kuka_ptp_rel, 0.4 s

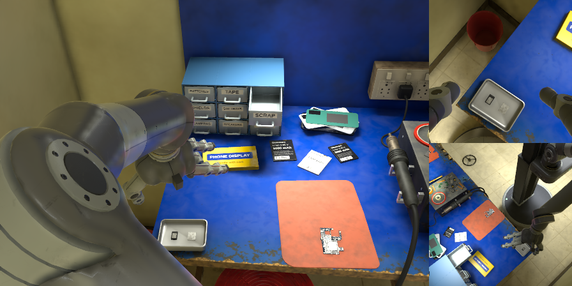R joints 10 42 -64 108 49 45 28, 374 -540 147, 16 -38 -91, -82 -57 9, 102, tips 0 -64 176, 30 125 157, 0 61 178, -30 125 157. Torso joints 670. Camera 168 93 793, 11 -76 -64, -99 -11 -5

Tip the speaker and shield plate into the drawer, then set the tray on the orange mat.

PTP_REL {A1 20.64, A2 -4.03, A3 17.34, A4 0.11, A5 5.01, A6 4.71, A7 -38.52}
